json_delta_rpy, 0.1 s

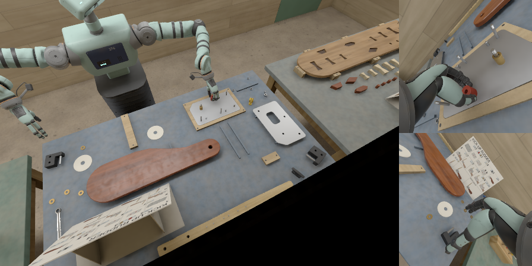R 461 -354 192, 0 0 -100, 98 20 0, 81, tips 13 -10 103, 18 89 104, 3 90 105. L 507 451 34, 1 0 -100, -97 -25 -1, 19, tips 13 -21 105, 21 -50 105, 5 -55 105. Base. Camera 1146 98 845, -48 20 -85, 42 91 -3

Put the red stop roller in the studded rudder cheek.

{"left": {"grip": 0.28, "thumb": {"thumb_x": 0.1, "thumb_y": 1.1, "thumb_z": 0.1}, "index": {"index_x": 0.1, "index_y": -1.2, "index_z": 0.1}, "middle": {"middle_x": 0.0, "middle_y": -1.2, "middle_z": 0.1}}}
